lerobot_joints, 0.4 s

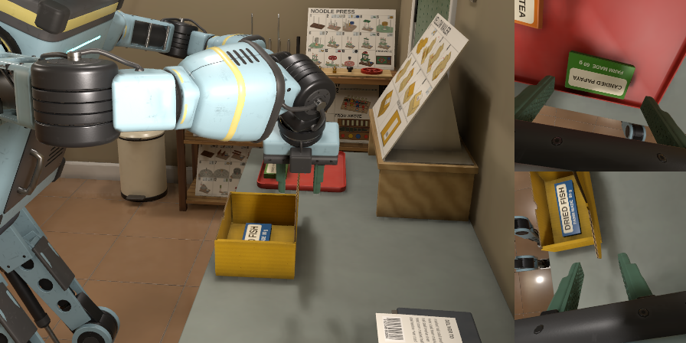R joints 119 43 -97 84 117 -70 -57, 569 -181 216, -2 47 -88, 100 5 0, 45. L joints 82 64 -68 96 76 -85 31, 483 413 74, -1 0 -100, 2 -100 0, 110. Torso joints 428. Base. Camera 608 -1147 610, -10 93 -36, 99 11 1
{"right_j1.pos": 118.7, "right_j2.pos": 42.6, "right_j3.pos": -97.0, "right_j4.pos": 83.7, "right_j5.pos": 116.8, "right_j6.pos": -69.9, "right_j7.pos": -57.3, "right_grip.pos": 41, "left_j1.pos": 81.8, "left_j2.pos": 64.5, "left_j3.pos": -67.6, "left_j4.pos": 96.5, "left_j5.pos": 75.8, "left_j6.pos": -84.5, "left_j7.pos": 31.0, "left_grip.pos": 100, "t1.pos": 427.8, "forward.pos": 0.0, "left.pos": 0.0, "turn_left.pos": 0.0}

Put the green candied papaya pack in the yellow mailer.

{"right_j1.pos": 118.7, "right_j2.pos": 42.7, "right_j3.pos": -97.0, "right_j4.pos": 83.8, "right_j5.pos": 116.8, "right_j6.pos": -69.8, "right_j7.pos": -57.3, "right_grip.pos": 41, "left_j1.pos": 77.1, "left_j2.pos": 62.1, "left_j3.pos": -68.9, "left_j4.pos": 92.3, "left_j5.pos": 72.7, "left_j6.pos": -78.7, "left_j7.pos": 29.8, "left_grip.pos": 100, "t1.pos": 427.8, "forward.pos": -0.1, "left.pos": 0.0, "turn_left.pos": 0.0}
